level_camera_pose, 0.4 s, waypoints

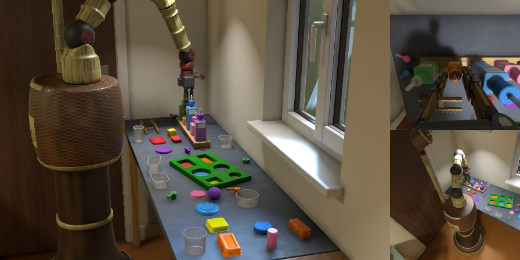R -41 742 2558, 0 100 0, 29 0 -96, 40. Camera 1633, 0 32 95, 100 0 0
R490686890500600500529500404040

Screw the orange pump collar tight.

R490686890500600500539500408026
